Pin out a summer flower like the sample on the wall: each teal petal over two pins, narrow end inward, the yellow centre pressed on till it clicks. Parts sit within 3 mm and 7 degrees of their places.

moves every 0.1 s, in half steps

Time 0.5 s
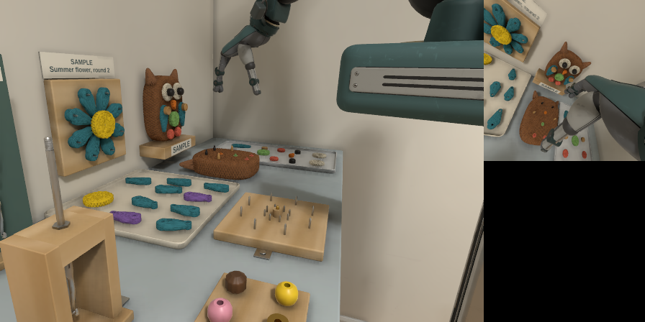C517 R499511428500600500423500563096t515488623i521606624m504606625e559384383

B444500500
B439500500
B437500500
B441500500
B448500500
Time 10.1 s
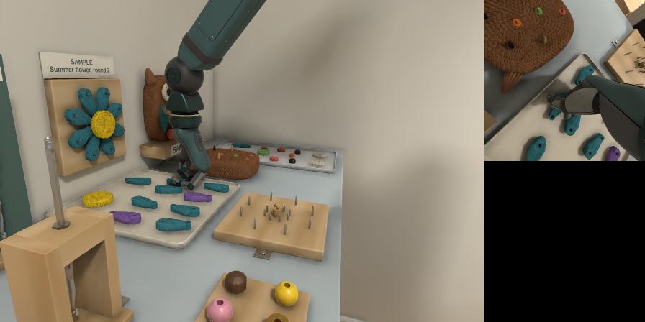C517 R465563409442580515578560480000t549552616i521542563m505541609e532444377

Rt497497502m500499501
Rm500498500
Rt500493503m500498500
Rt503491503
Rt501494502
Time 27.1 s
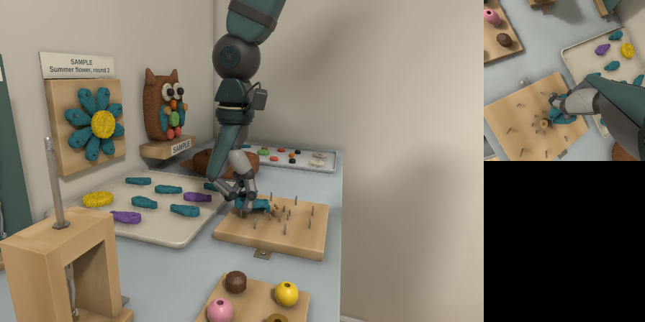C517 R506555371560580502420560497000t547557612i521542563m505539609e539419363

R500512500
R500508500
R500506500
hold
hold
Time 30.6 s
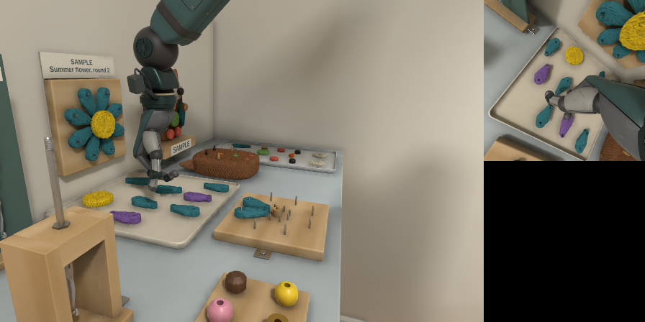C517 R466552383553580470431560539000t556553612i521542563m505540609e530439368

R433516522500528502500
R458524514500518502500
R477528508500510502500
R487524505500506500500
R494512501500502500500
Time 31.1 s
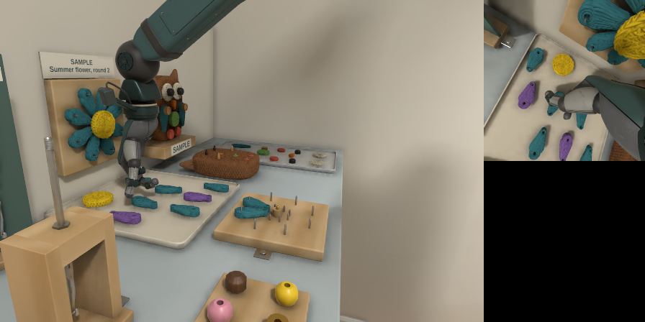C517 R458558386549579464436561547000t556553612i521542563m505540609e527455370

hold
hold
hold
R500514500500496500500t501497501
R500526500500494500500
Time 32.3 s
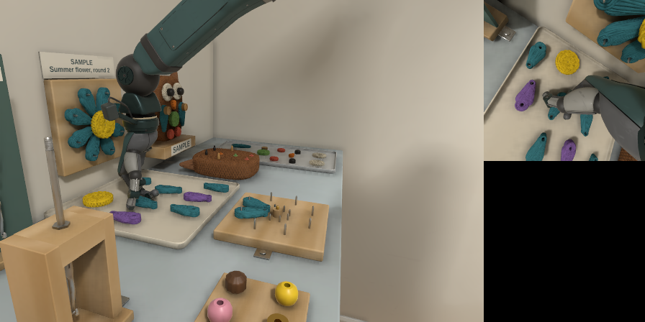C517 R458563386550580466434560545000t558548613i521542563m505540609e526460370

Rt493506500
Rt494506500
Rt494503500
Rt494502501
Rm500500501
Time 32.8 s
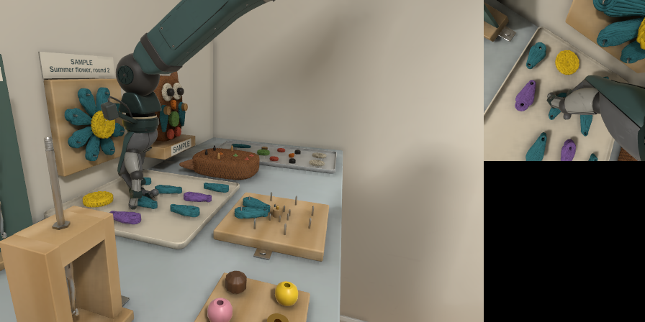C517 R458563386550580466434560545000t550554614i521542563m505540609e526460370

Rt494503500
Rt494503500
Rm500499500
Rm500499499
Rt496504499m500499498
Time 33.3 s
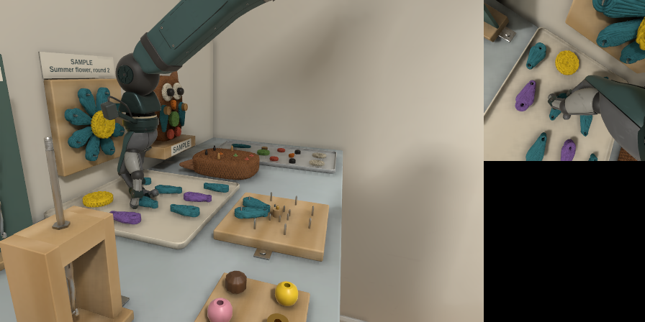C517 R458563386550580466434560545000t547554614i521542563m505540610e526460370

hold
hold
Rt496505499
R500498502m500501501
R500490502m500501502
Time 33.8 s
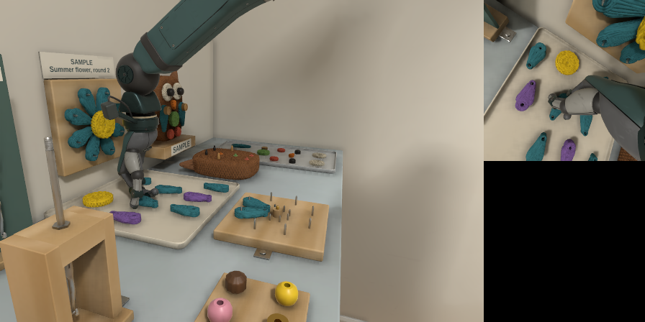C517 R458563386550580466434560545000t547554614i521542563m505539609e526459370

R500478500
R500464500t497501500
R511456493500494500500t497499501
R530456487500482500500t497497502m500498498
R553466473500464500500t497497502
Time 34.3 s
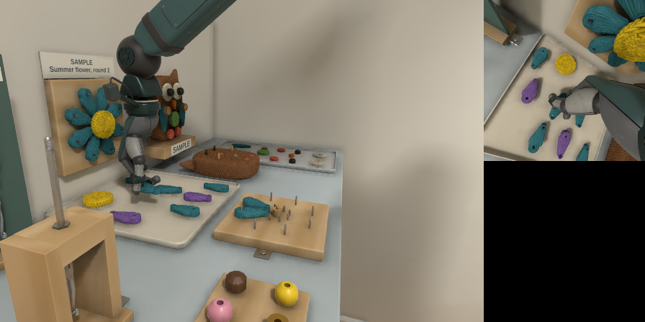C517 R460554385551580469432560542000t547554615i521542563m505540610e527449369

R577482461500446500500m500498497
R593494451500436500500
R599498450500434498500
R601500447500432498500
R601500447500430498500
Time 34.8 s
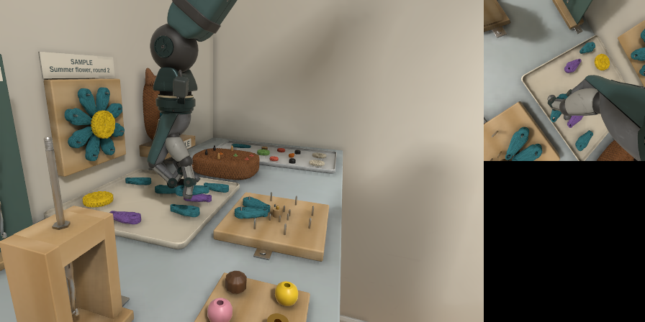C517 R483552374560580499420560501000t546552616i521542563m505539608e533428363

R602502447500430498500
R602502447500428498500
R591504452500436498500
R573506462500448498500
R548506476500468498500
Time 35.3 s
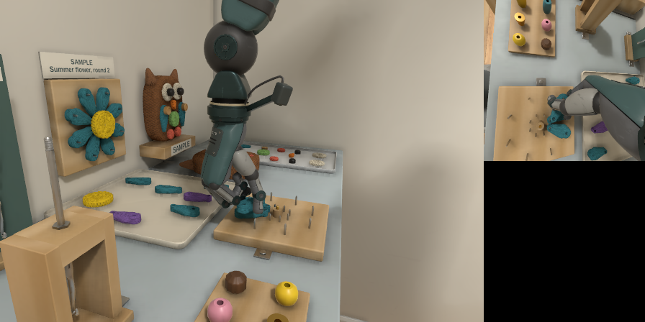C517 R506553363550580532432560457000t546551616i521542563m505539608e539416355

R520504491500486500500
hold
hold
R500500500500500498500
hold
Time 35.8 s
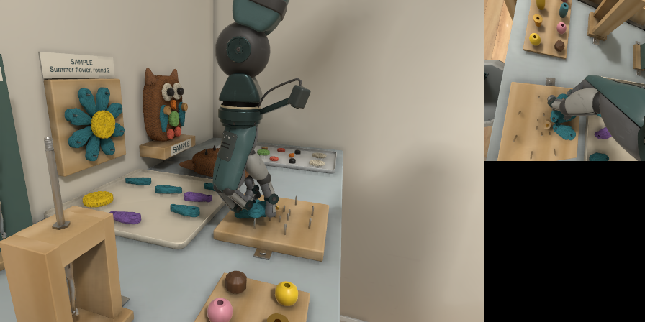C517 R509553362549580536435560453000t546551616i521542563m505539608e539415354

hold
R500502500
R500506502
R500508502
R500510502
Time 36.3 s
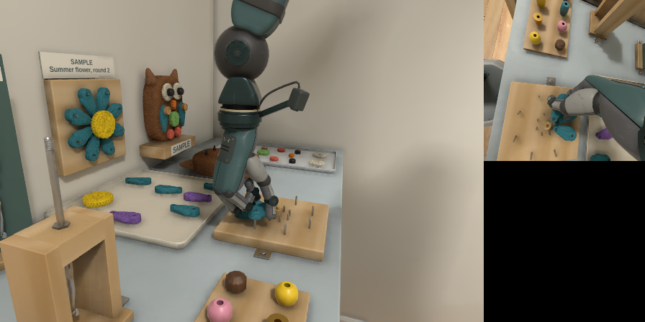C517 R509554362549580535436560453000t546551616i521542563m505539608e539416354

R502512500
R502512500
R500510500
R500510500
R500506500
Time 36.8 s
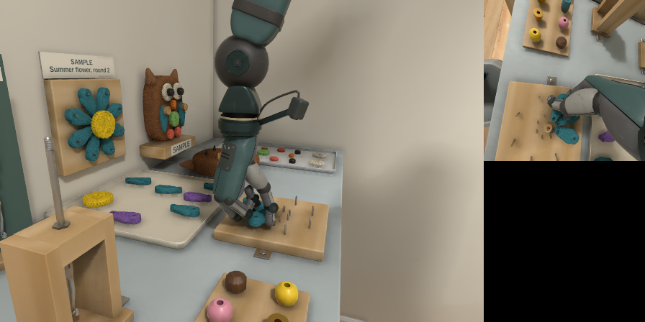C517 R509557362549580535436560453000t546551616i521542563m505539608e537418355

hold
hold
hold
Rt504491502
Rt503491503
Rt503491503m500501501
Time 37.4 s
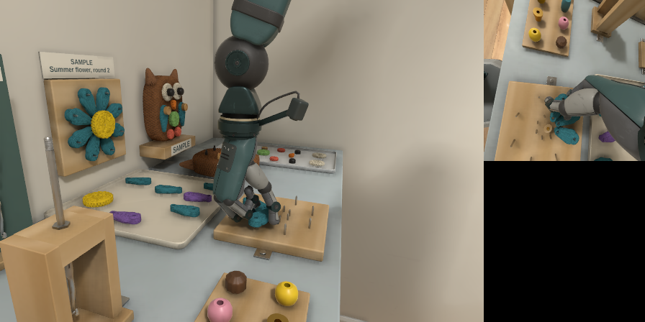C517 R509557362549580535436560453000t549544618i521542563m505538607e537418355

Rt502497501
Rt502501499m500502502
Rt502502499
Rt502502499
hold
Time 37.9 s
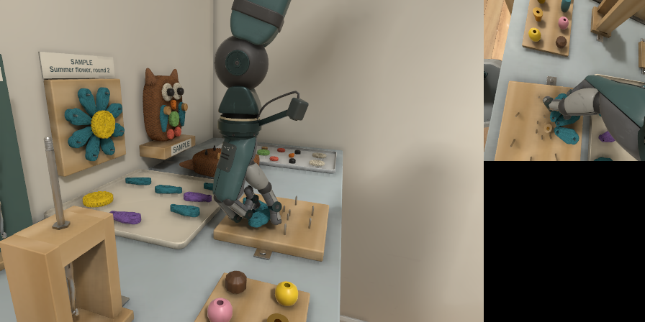C517 R509557362549580535436560453000t552544618i521542563m505540609e537418355

Rt502500499m500499499
hold
Rt502500499m500498498
Rt502501499
hold
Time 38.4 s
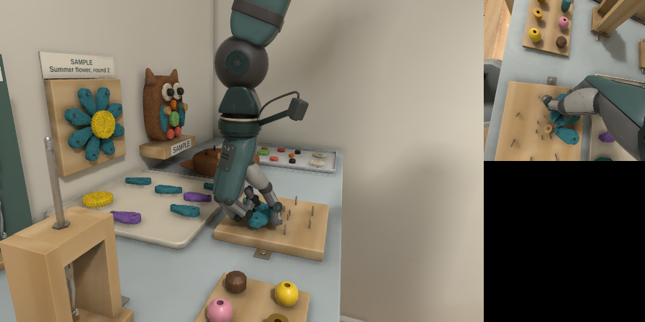C517 R509557362549580535436560453000t555544617i521542563m505538607e537418355

Rt504501498
R498500499t507500497m500502501
R491498496t506500498m500503503
R486496493m500504503
R482492492m500502502
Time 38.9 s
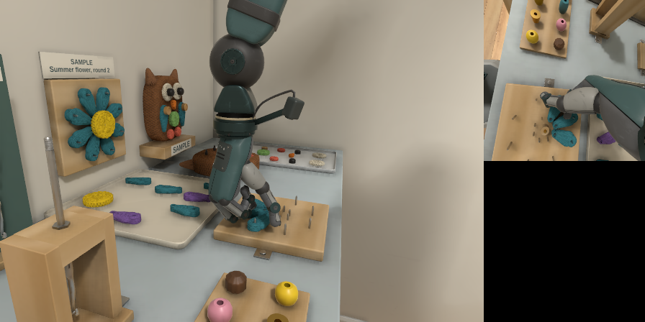C517 R507557361549580536436560453000t562545614i521542563m505541610e537419354

R484482492t498504499m501500500
R484472494t496506499m500499500
R479474507500506502500t496507499m500499500
R470486528500516502500t497505499
R453496554500530500500t498503499
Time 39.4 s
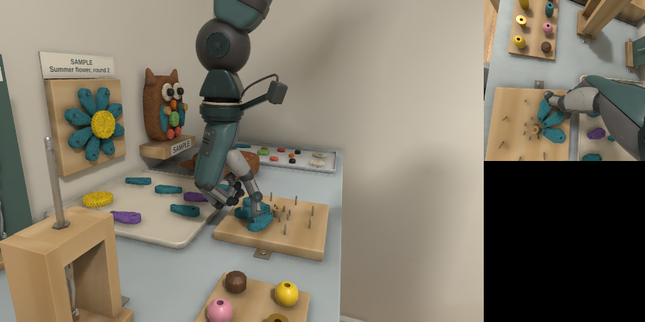C517 R501552364551580532432560458000t558552613i521542563m505540610e538417354

R434500575500542500500
R424500588500548500500
R421500591500550500500
R421500591500548500500
R422500588500546502500
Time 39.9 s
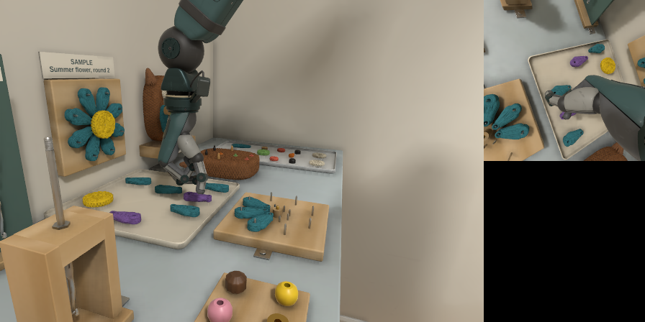C517 R482552385560580508421561489000t557553612i521542563m505540610e533430367

R422500588500546502500
R422500588500544502500
R434506575500536502500
R453516552500524502500
R470524530500514502500
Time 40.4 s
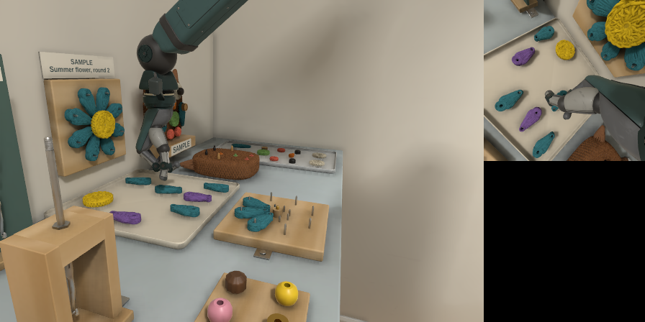C517 R466554402559580489421560514000t557553612i521542563m505540610e530450376

R484528518500508500500
R492524510500504500500
hold
R498502500
hold
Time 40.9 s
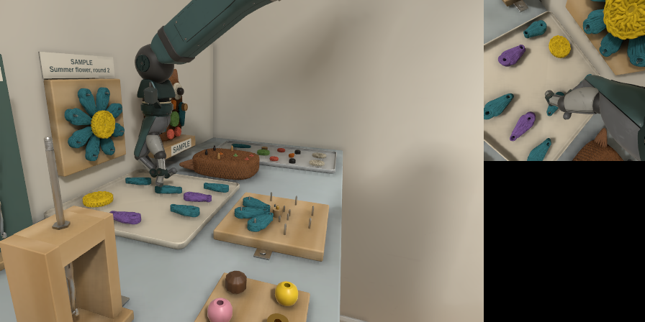C517 R464558404559580488422560516000t557553612i521542563m505540610e529458378

hold
R500508498t501497501
R500520498500496500500
R498528499t501497501
R498526500t501497501
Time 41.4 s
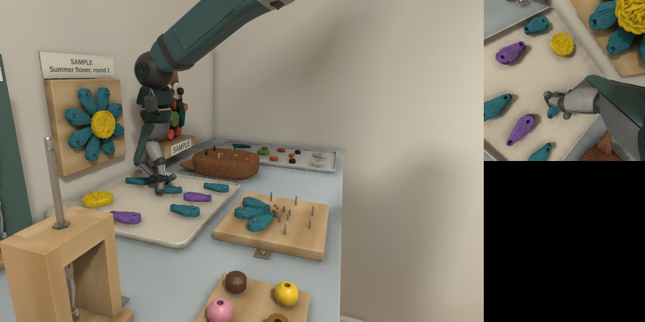C517 R464562404559580489422560515000t558550613i521542563m505540610e529462378

R500516500
R500506500
Rt500499500
Rt500499500
Rt498500501
Rt493506500
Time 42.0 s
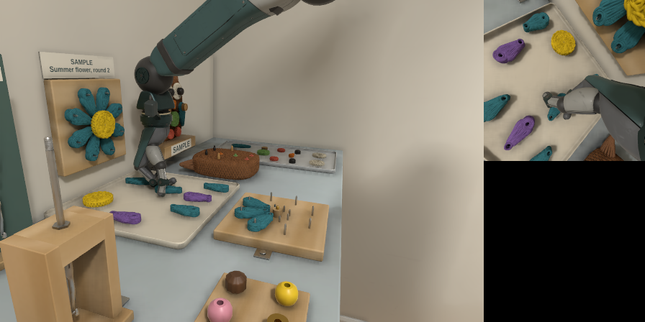C517 R464563403559580489422560515000t558548614i521542563m505540610e529464378

hold
Rt494504501
Rt494503501
Rt494503501
Rt494501501
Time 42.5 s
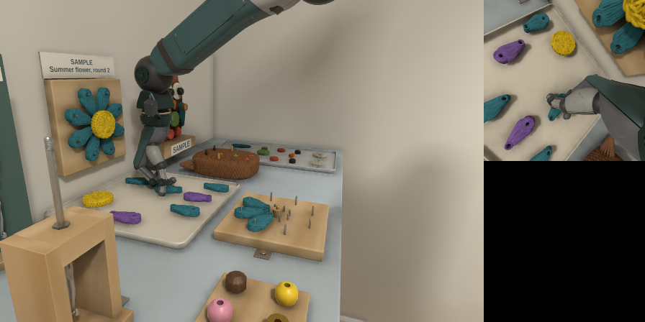C517 R464563403559580489422560515000t550552615i521542563m505540610e529464378

Rt494501501
Rt494500502m500499500
hold
Rt495501501
Rt495501501m500499499
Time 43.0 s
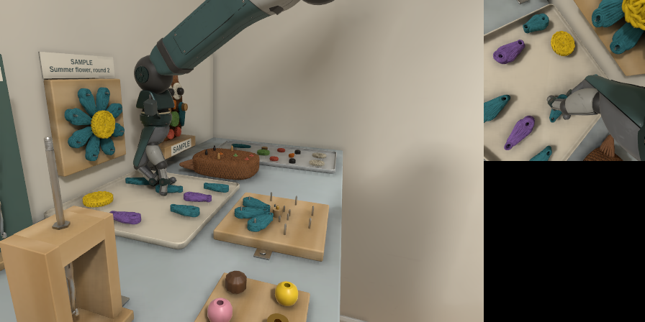C517 R463563403559580489422560515000t547551617i521542563m505540610e529464378

Rt495500501
hold
R502498501t496501501m500500499
R502488501t496502500
R500474500
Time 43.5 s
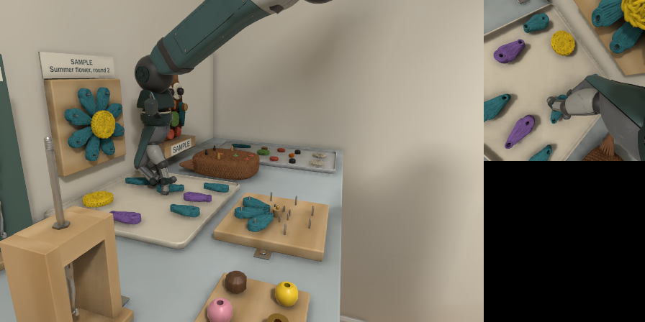C517 R464562404559580489422560515000t545549618i521542563m505540609e529463378

R500462500t496502500
R512458489500488500500
R532456472500474500500
R559466445500452500500
R582482423500432500500
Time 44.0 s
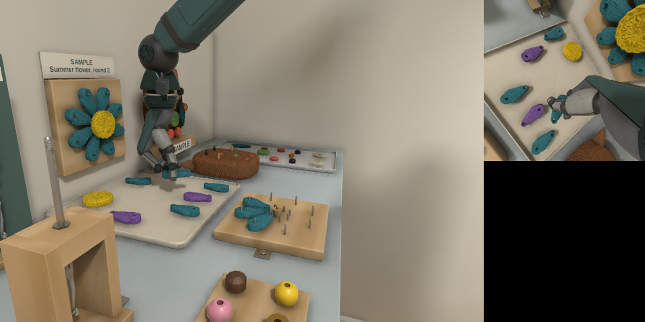C517 R470553398560580500420560501000t545550618i521542563m505540609e530445375

R598496409500418500500
R604500403500414498500
R606500403500412498500
R608500402500410498500
R608502402500408498500
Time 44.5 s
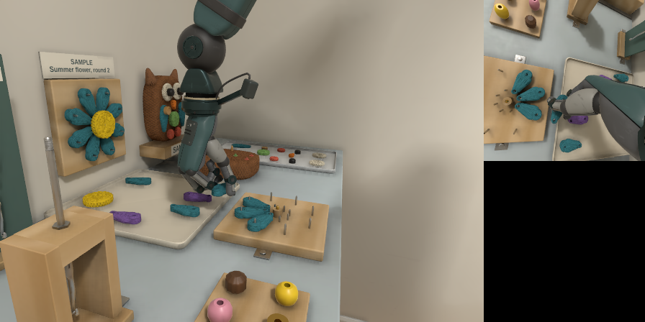C517 R495552376543580541441560446000t545550618i521542563m505540609e537421361

R611504404500406498500
R599506417500416498500
R577506434500432498500
R548506460500458498500
R521504483500482498500
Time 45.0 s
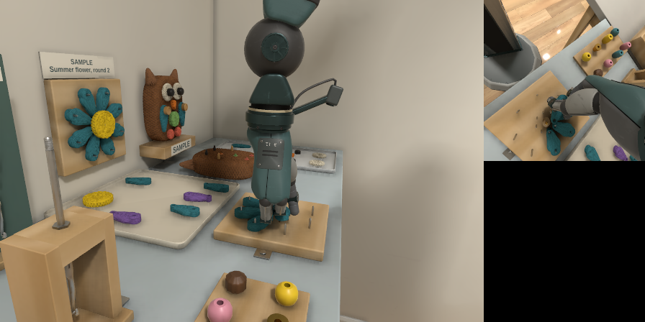C517 R516553358510580559486560421000t545550618i521542563m505540609e542411349

hold
hold
R500502500
R500504500500506500500
R500506500500510500500
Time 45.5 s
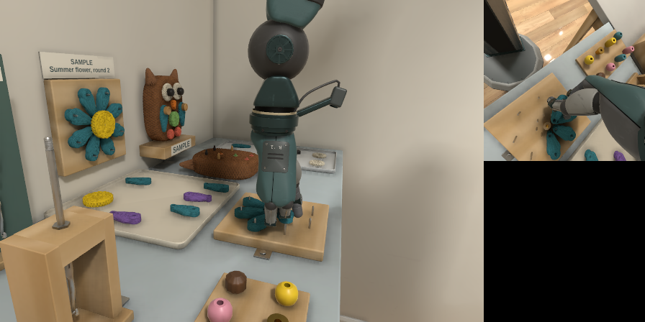C517 R516554358510580559486560421000t545550618i521542563m505540609e542412348

R500508500500510500500
R502510500
R500512500
R500512500
R500510500
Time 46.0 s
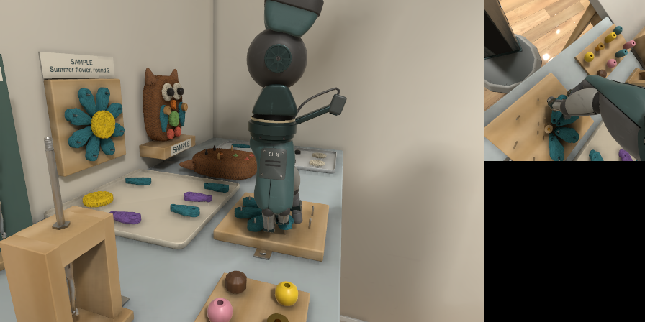C517 R516556358513580559483560422000t545550618i521542563m505540609e540414348

R500510500
hold
hold
hold
Rt504491502m500500501
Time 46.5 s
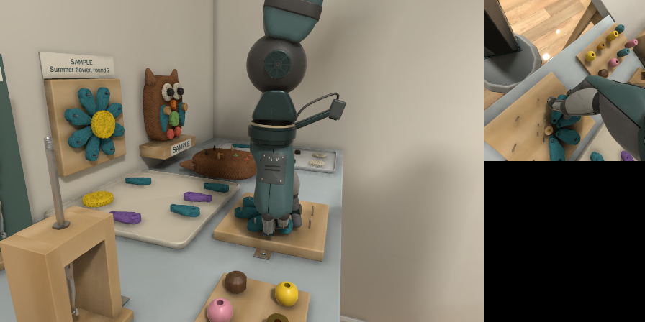C517 R516558358513580559483560422000t545549618i521542563m505540609e539415349

Rm500499500
Rt502493502
Rt502497500m500498500
Rt502500499m500499500
Rt502501499
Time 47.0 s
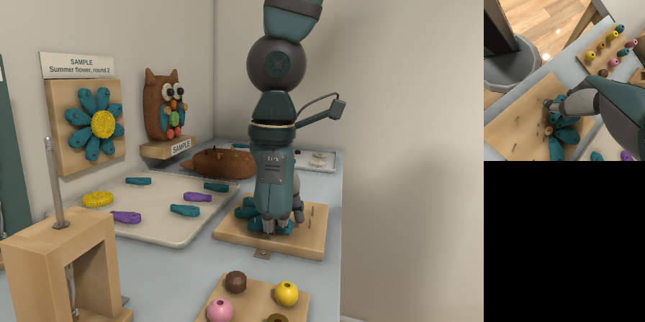C517 R516558358513580559483560422000t549541620i521542563m505539610e539415349

Rt502502499m500501500
Rm500502500
Rm500502500
Rt501501499m500502500
hold
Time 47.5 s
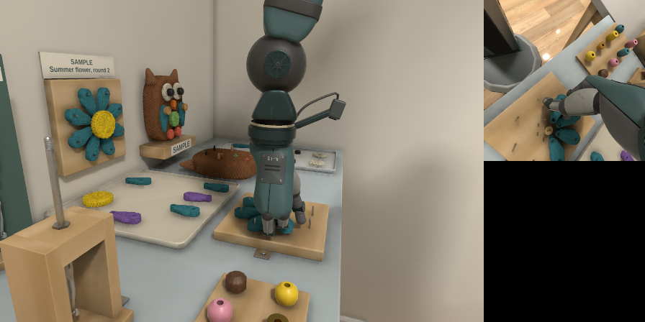C517 R516558358513580559483560422000t551543619i521542563m505541609e539415349

Rm500501501
Rt501501499m500499500
Rt510499497m500498501
R499498494m501497500
R497496486m501497500
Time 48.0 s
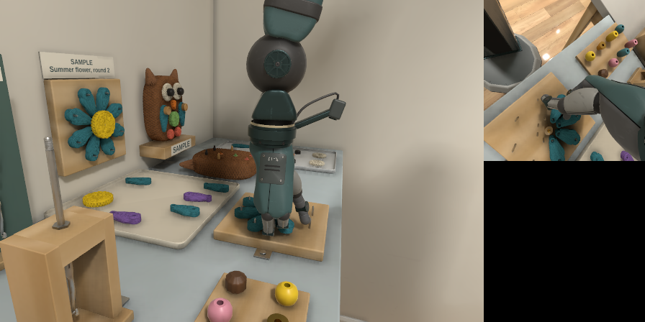C517 R516558358513580559483560422000t559543616i521542563m505539610e539415348

R494494483
R493488481t498505499m500501500
R494478485t497508498m499502500
R493472487500496500500t496508498
R478478501500482500500t497506498
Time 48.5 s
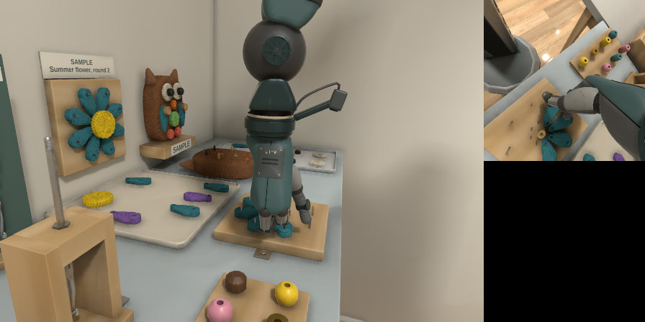C517 R515554354512580559483560422000t559548614i521542563m505539610e541412345

R459490518500464500500
R435498536500442500500t499502499
R417500547500426500500
R406500553500416500500
R406500555500414500500
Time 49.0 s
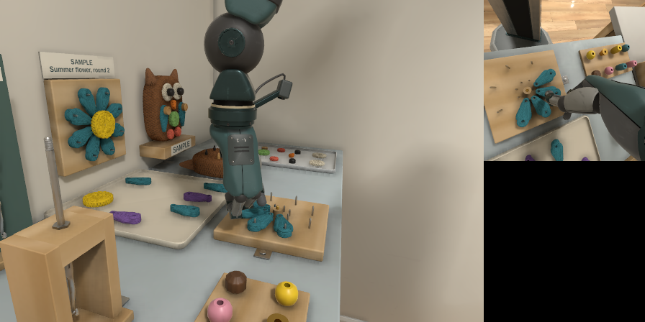C517 R496552362481580557525560424000t557553612i521542563m505540610e538416349

R409500557500414500500
R412502554500418500500
R432510543500436502500
R454518530500458502500
R473526517500474502500
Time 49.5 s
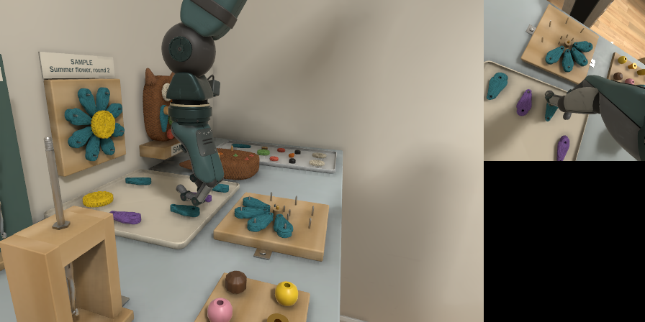C517 R476554373452580536564560452000t556553612i521542563m505540610e534425356

R484526510500486502500
R493518504500494500500
R498508500500498500500
hold
hold
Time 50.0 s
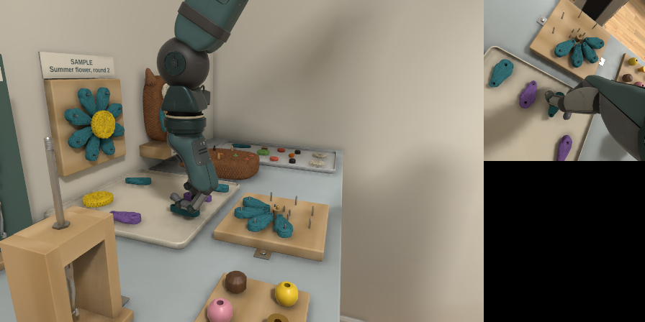C517 R474558374450580533567560456000t556553612i521542563m505540610e532429357

R500512502t501497501
R500524502
R500528500t501497501
R500522500t501497501
R500512500
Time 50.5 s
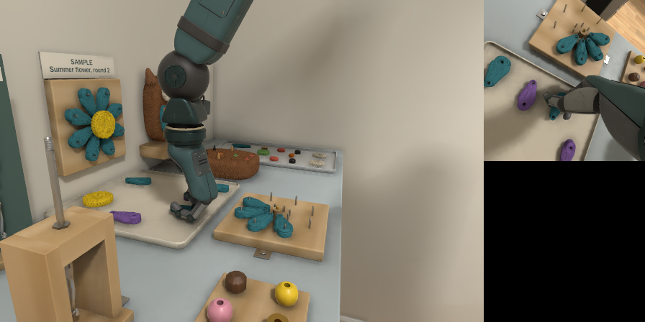C517 R473563374450580533567560456000t558550613i521542563m505540610e530432357

hold
hold
Rt500499500
Rt494505501
hold
Rt494504501
